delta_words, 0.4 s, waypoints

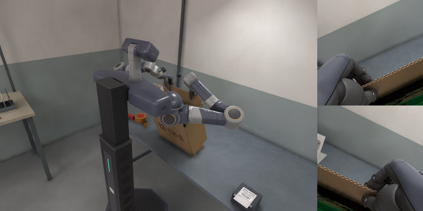R 234 547 1169, -10 95 31, 71 -15 69, 0, tips 16 38 124, 25 50 126, 4 52 125, -13 52 120, -27 50 109. L 100 548 1307, 30 95 -12, -72 14 -68, 0, tips 15 -39 124, 18 -52 124, 4 -52 125, -13 -53 121, -28 -51 109. Base. Camera 996, 1 46 89, 100 -2 0

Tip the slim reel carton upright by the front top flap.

R down 1 tipaway 0t502528487i495486494m501496497r501499500l500498499 L away 1 tipaway 0t504473487i502510496m501507497r501501499l500503499 B500500500
